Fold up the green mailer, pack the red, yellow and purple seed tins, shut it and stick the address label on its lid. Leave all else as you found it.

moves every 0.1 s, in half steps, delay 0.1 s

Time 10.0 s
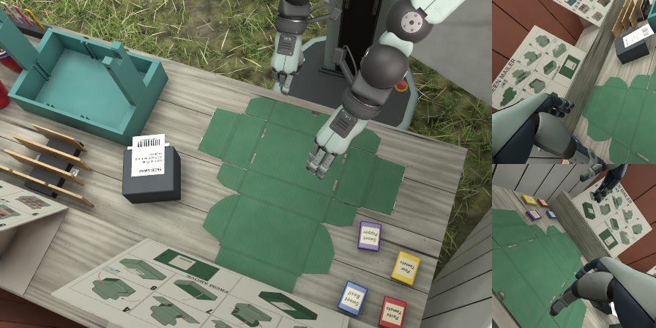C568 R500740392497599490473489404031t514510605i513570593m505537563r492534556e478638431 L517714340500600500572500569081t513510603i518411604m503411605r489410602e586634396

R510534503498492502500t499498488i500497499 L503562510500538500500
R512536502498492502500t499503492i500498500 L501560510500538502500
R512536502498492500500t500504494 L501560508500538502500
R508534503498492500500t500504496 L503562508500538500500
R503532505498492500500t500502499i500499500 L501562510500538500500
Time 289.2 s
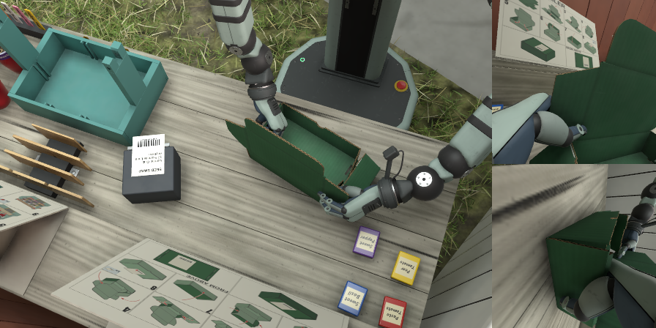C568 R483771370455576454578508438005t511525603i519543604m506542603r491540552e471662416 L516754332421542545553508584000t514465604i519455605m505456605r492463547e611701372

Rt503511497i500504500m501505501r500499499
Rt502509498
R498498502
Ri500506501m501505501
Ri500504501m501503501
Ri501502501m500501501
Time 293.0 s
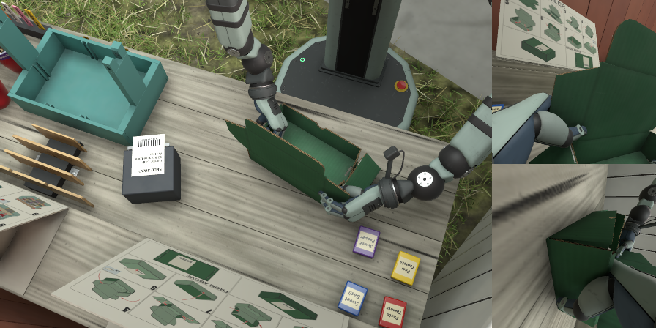C568 R483772370455573448578503438014t514522604i519549605m507549605r490541553e469666415 L516754332421542545553508584000t513466604i520456605m505457604r492463547e611701372

R497506506498502502500
hold
hold
R497508504495500503500i501500500
R497508506491500505500
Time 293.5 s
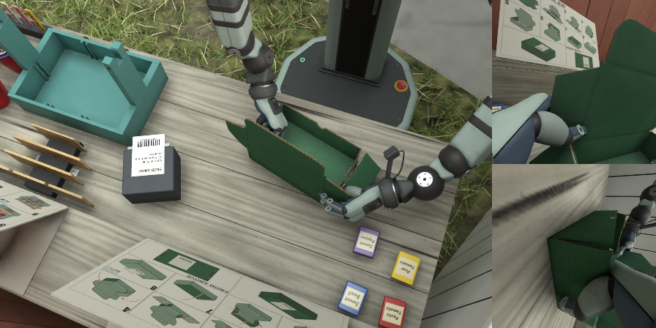C568 R483772370454572448578504437012t514524603i519549605m507549605r490541553e469666415 L516754332421542545553508584000t513466604i520456605m505457604r492463547e611701372

R497508506489502506500
R499510506491502507500
R499510506493500505500 Lt499473486i496517491m499513492
R499510506493500505500
hold
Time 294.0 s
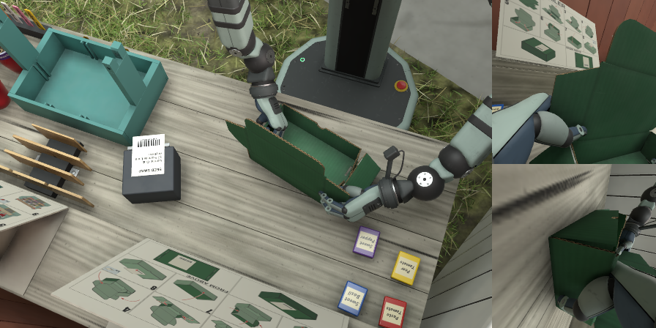C568 R482772370453569446577503437012t514524603i520549605m507549605r490541553e470667415 L516754332421542545553508584000t513466604i519456605m505457604r492463547e611701372

hold
Ri498498500m498499500
hold
hold
Rm499500500
Rm499500500
Ri500499499
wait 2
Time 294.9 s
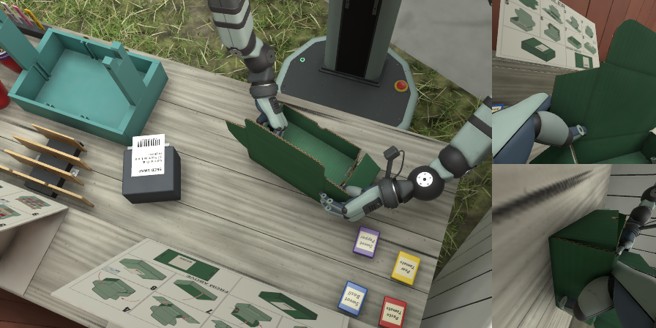C568 R482772370452569446577503437011t514524603i518548605m505548605r490541553e470667415 L516754332421542545553508584000t513466604i519456605m506457604r492463547e611701372

hold
Ri500496499m499498500
hold
hold
Ri500496499
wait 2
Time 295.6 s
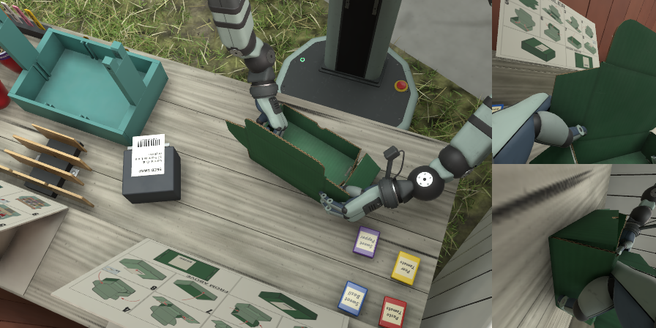C568 R482771370452569446577503437009t514524603i518546605m503546605r490541553e470667415 L516754332421542545553508584000t513466604i519456605m506457604r492463547e611701372

hold
hold
hold
R499514506
hold
R499516506
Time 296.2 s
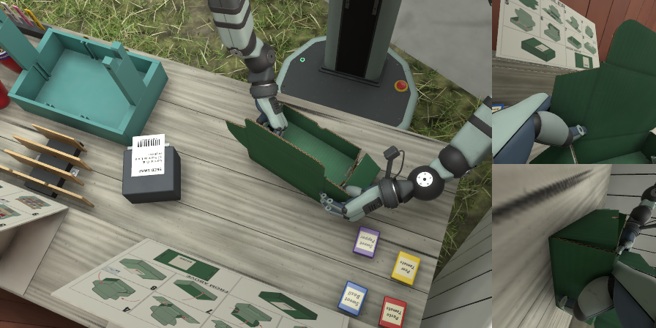C568 R482772370452569446577503436008t514524603i518544604m503546605r490541553e470667415 L516754332421542545553508584000t513466604i519456605m506457604r492463547e611701372

R499518506
hold
hold
hold
hold
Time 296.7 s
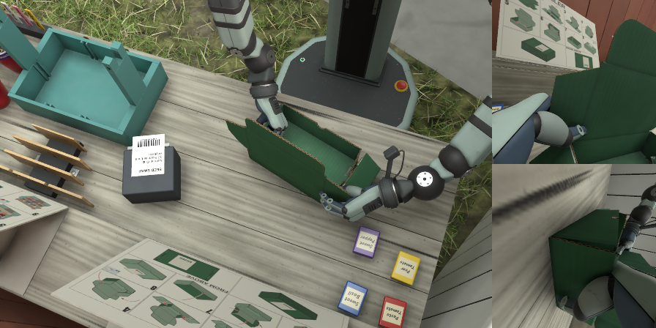C568 R482772370452569446577503436008t514524603i518544604m503546605r490541553e470667415 L516754332421542545553508584000t513466604i519456605m506457604r492463547e610701372

Lt499485494i499509496m499507496
R497514504 Lt499500500i500501500m500501500
Lt500501500i500499500m500499500
R499512504
Re499526492 Lt499500499i499500499m500500499
L504500501t499501499i499499499m500500499
L522490491t499505500i500496500m500495500
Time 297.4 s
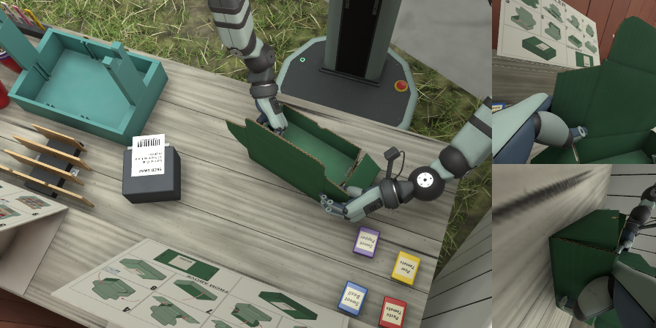C568 R482772370452569446577504437008t514524603i518544604m503546605r490541553e469667415 L516755331422542545553508584001t513468604i519454605m506455605r492463547e611702372

L542478478t499510500i500491500m500490500r500501504
L551470471t499513500i500486499m500485499
R499512504 L548470473t500511500i500487499m499488500r500501504
L548472473t500506500i501490499m499494500r500501504
L548472475r500501504
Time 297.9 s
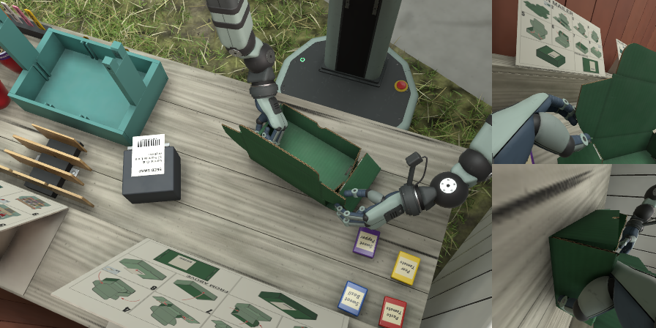C568 R482772370453569446577503437008t514524603i518544604m503546605r490541553e469667415 L527750326422543545553507585027t512480604i519440604m506441604r492464551e616698373

L540474488i501501501
L530474502i500503501r500501502
Ri499501501 L524474516498502500500i500504501
L521472525494506499500
L507476533484512496500
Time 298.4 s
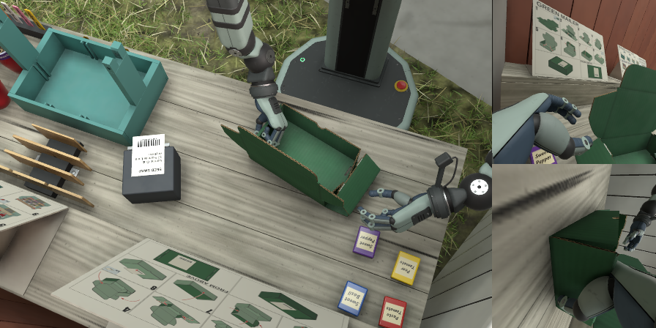C568 R482772370452569445577503437008t514524603i518544604m503546605r490541553e469668415 L537743323422543545553508584031t512482604i520438605m505439605r492466555e623694375

Ri499501500 L492480541475520494500
Ri500501500 L481484544471524494500
L477488543470522496500
L474492543470522496500
L472494542471524494500
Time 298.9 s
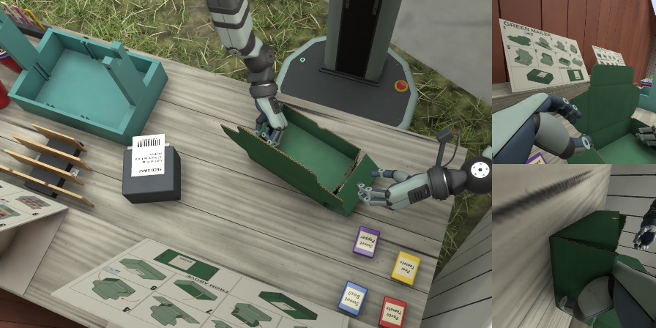C568 R482772370452569445577503437009t514524603i517546605m503546605r490541553e469668415 L536738334432556547567523571030t512482604i520440605m505439605r492466555e625686377

L468494542471524494500
L466494541470524496500
L464496539470522496500e479482493
L467498534473520494500e479484493
L479498521482514495500
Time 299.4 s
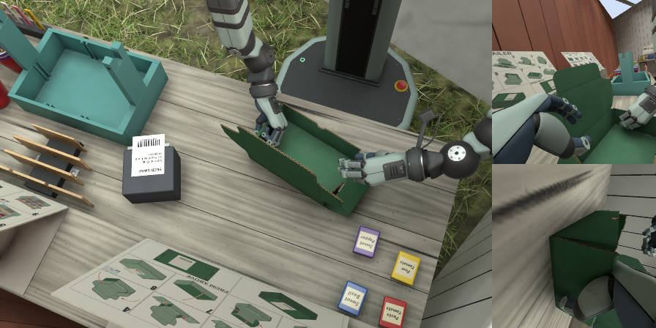C568 R482772370452569445577503437010t514524603i517546605m503546605r490541553e469668415 L529738344443570543580535548030t512482604i520440605m505439605r492466555e621680375

hold
hold
hold
hold
hold
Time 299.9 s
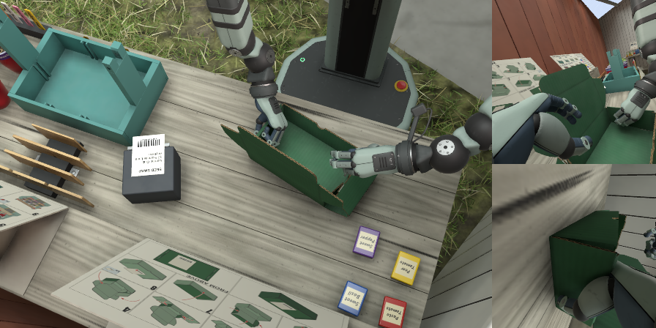C568 R482772370452569445577503437010t514524603i517546605m503546605r490541553e469668415 L526738347448576540585537538030t512482604i520440605m505439605r492466555e619678375

L496500499
hold
hold
hold
L482500515488510498500t500498500i500504500m500503500
L465500529474518496500t500496501i500505500m500504501
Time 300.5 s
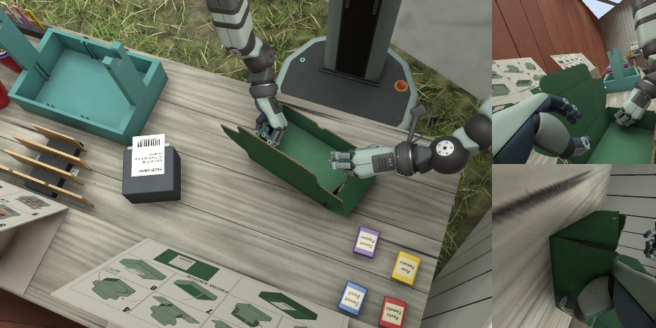C568 R482772370452569445577503437010t514524603i517546605m503546605r490541553e469668415 L525738347448576540585537538030t512482604i520440605m505439605r492466555e619678375

L457500534471522494500i500505500
L457502532471522494500t500496500i500505500m500504500
L457502530470522496500t500495500i500505500m500506500
L457504530470524496500t500495500i500505500
L455502528471524494500t500495500i500506500m500505500
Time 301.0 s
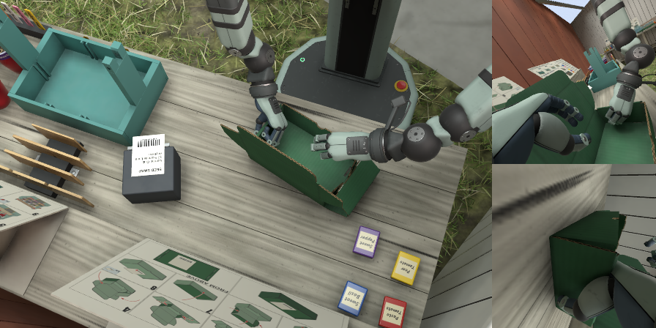C568 R482772370452569445577503437010t514524603i517546605m503546605r490541553e469668415 L515739354459587528591540511019t512477605i520447605m505445605r492466555e609672373

L455504528471522494500t500495500i500506500m500506500
L455506528470522496500t500495500i500506500m500506500
L458506526470522496500t500495500i500506500m500506500
L458506526471522494500t500495500i500505500m500506500
L456508526471522494500t500494500
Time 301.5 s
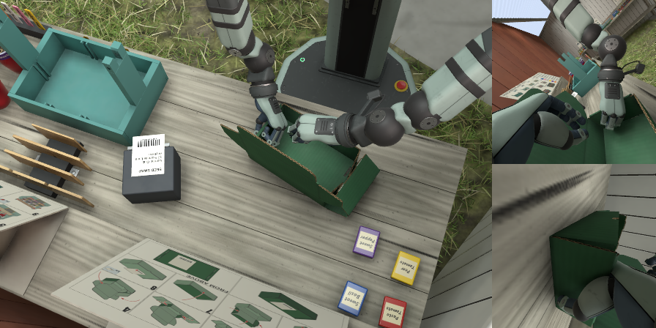C568 R482772370452569445577503437010t514524603i517546605m503546605r490541553e469668415 L504741361467594510592534480003t513470605i520455606m505454606r492466555e594665373

L454510524470524496500m500501499
L456510524470522496500t501491497i498505498m500505498
L458512522470522496500t501486494i498507497m500507496r500500498
L459516520470522496500t502483492i497509496m499509495
L461520515471522494500t502487494i498507497m499507496r500500497
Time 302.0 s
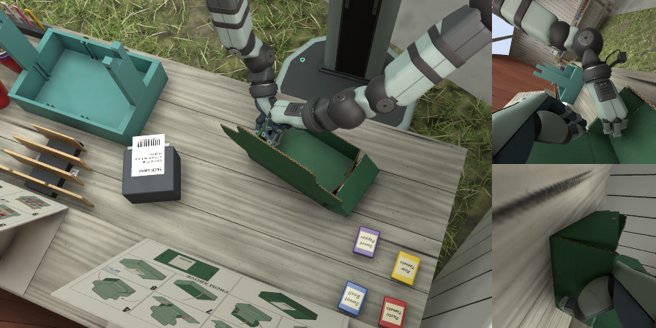C568 R482772370452569445577503437010t514524603i517546605m503546605r490541553e469668415 L492743366472595490586520453000t513464604i520459605m505458605r492466555e578660376

L466522511473522494500t501496499i499502499m500502499
L471522508480516497500t500499499i500501499m501501500r500500498
L475520506490508499500r500500498
L479516505i500502500r500499498
L483512504t500497499
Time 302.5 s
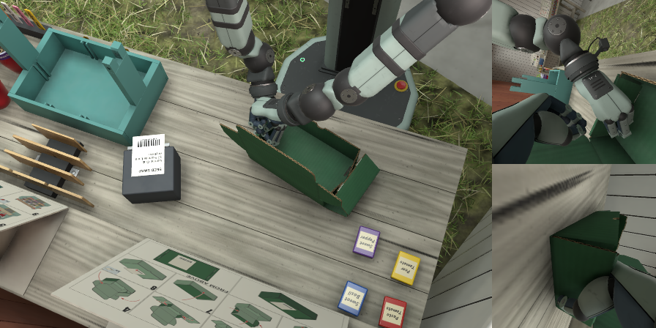C568 R482772370452569445577503437010t514524603i517546605m503546605r490541553e469668415 L483749368473593475577505437000t512464604i520458605m505458605r492466551e565661380

L492508503
hold
L500500500r500500501
hold
L500502500i499502499
L494514499500502500500
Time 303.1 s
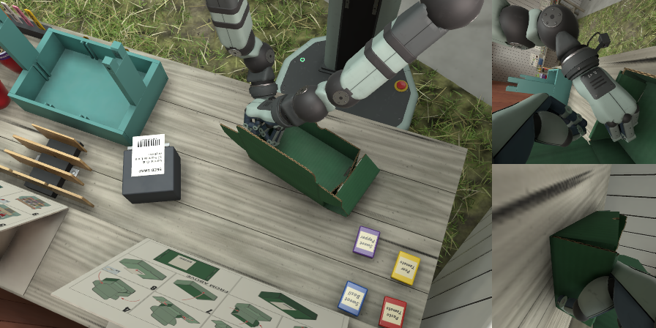C568 R482772370452569445577503437010t514524603i517546605m503546605r490541553e469668415 L481751369473593475577505437000t512465604i520458605m505458605r492465551e563663380

L490526499500506500500
L492526499
L498518500
L500514502
L502510502
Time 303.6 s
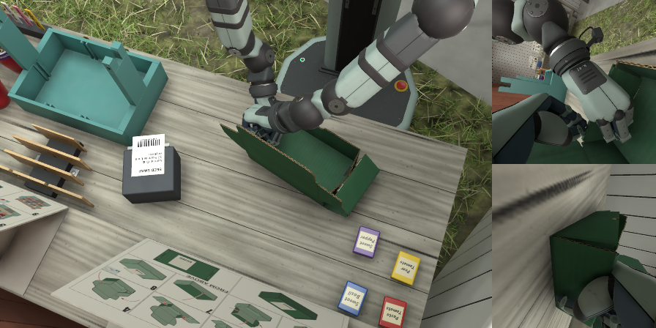C568 R482772370452569445577503437010t514524603i517546605m503546605r490541553e469668415 L479757368472593475575505435000t512465604i520459605m505458605r492465551e561668379

L502506500
hold
hold
R502510502499498504500 L502506500
R502508502505498505500 L502508498
R502506500507500507500 L504510499
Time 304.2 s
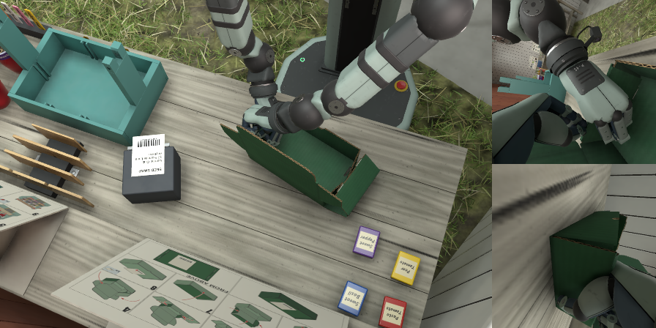C568 R482772370453570446578504437010t514524603i517546605m503546605r490541553e469667415 L479757368472593475575505434000t512465604i520459605m505458605r492465551e560668379

R500502500507500505500 L504510499
R500498498510500503500 L504512499
R500496498510500503500 L504514499
Ri501498500 Li499504499e503514494
R500498500502500500500t500503499i501497499 Lt501492497i499505498m499503498
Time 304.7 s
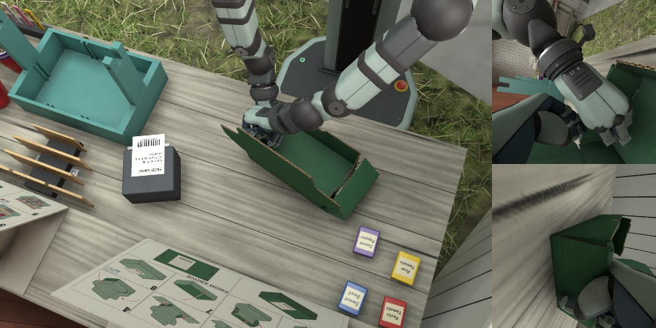C568 R482772370451573453578513438009t514525603i517547606m503546605r490540552e471663416 L479758368472593476575506434000t512465604i520459605m505459605r492465551e560669379

Rt500503500i501495499
Rt499504500i500495498 Lt501493498r500500501
Ri499495498 Lt501492497m500504498
Rt499504499 L506512499t501490497i498505498
Lt502489496i498506498m500505498
L506514499t502488496
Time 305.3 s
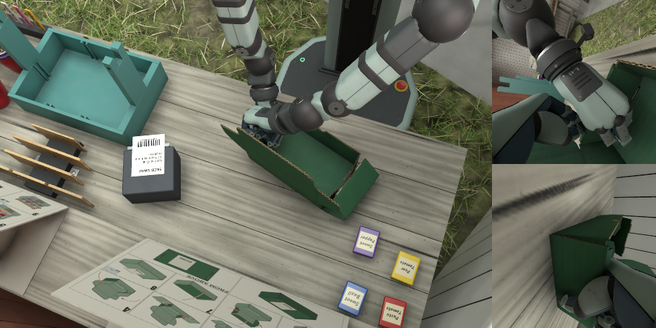C568 R482772370451573453578513439007t514526604i518545605m503546605r490540552e471663416 L479758368472593475575506435000t512464604i520460605m504459604r492465552e561669379

L506516499t502487495i498507497m500505497r500500499
L506518501t501490497i498505498m500504498
L506520501
Lt501489496i497506498
Lt502488495
Lt502489496
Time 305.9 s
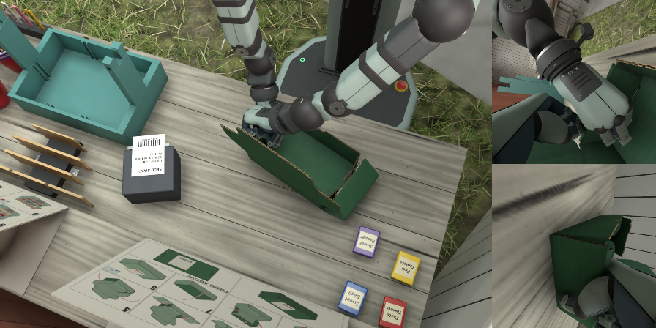C568 R482772370451573453578513439007t514526603i518545605m503546605r490540552e471663416 L479758368471593475575506435000t512464604i520460605m504460605r492465551e561670379

L506518499t502488495m500505497
Lt502487495i498507497
R502500502496500499500 Lt503486494m500506497
R502502502492500501500 L506516499t503485494
R500504502490502501500 L506506499500502498500t502484493i497508497m500506497r500500499
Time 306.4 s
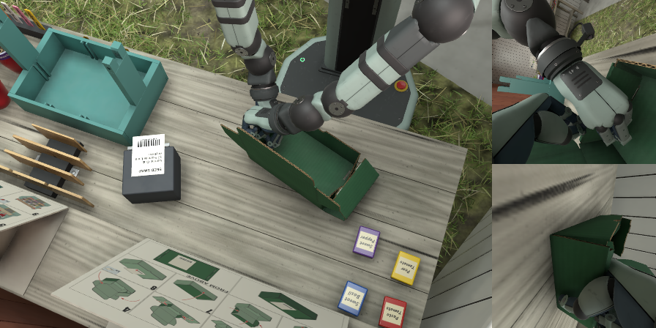C568 R482772370451573452578512439007t514526603i518545605m503546605r490540552e471663416 L479758368471592475575506435000t512464604i520461605m504460604r492465551e561670379

R499506504490500501500 L508492497500506498500t502483492m500506496
Ri500501501 L510484499t502482492i496509496m500507496
R497506506496500501500i500503501 L512478502t502482492
L512476504t501491496i496504498m501503498
R499506504498500502500 L510474503t500494498i497502499m500502499
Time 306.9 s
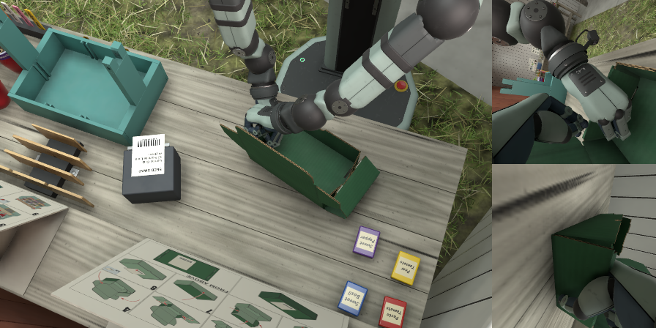C568 R482772370451570448578508438008t514526603i518546606m503546605r490540552e470665415 L481755368472593476574505433000t513458602i522461604m504462603r492465550e562667379

L512474504502494500500t500496498i497502499m500501499r500500501
Ri500498499r500499499 L514472502502486502500t501488494i496508496m499505497
L516472500504476503500t501486493i496510496m499506497r500499500
L520474499508468503500t502481490i496512495m499508495r500500499
L525478498508464503500t501488493i498508496m499505497r500500498
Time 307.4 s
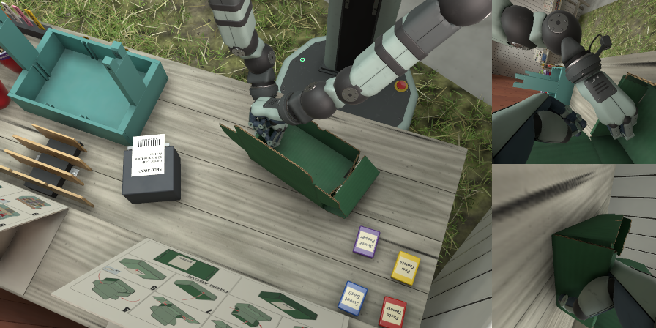C568 R482772370451570448578508438008t514526603i518547605m503546605r490540552e470665415 L484747368474593474582508444000t513458602i519459605m504462603r492465551e567660380

L527480496507462505500t499500499i501502499m500499500r500500498
L527484494507464505500t499505500i502499500m500497501r500499498
L529488492508464503500t499504500m502497502r500499499
L529490492508464503500r500500501e529490498
L529492492508464503500i501498501m500498502r500501502
